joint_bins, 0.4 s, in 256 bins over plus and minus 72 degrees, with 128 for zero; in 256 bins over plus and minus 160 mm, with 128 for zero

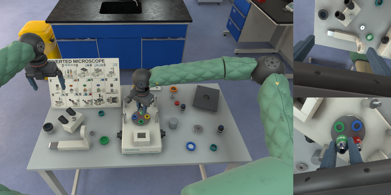R joints 111 11 -103 100 -72 78 -59, 669 179 167, 1 0 -100, 59 80 0, 24. L joints -16 118 23 100 117 -90 19, 669 585 339, 0 0 -100, 0 -100 0, 110. Torso joints 578. Camera -24 206 950, 71 -5 -71, -6 -100 2

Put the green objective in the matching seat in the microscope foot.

126 127 128 130 125 127 123 30 128 128 128 128 128 128 128 255 128
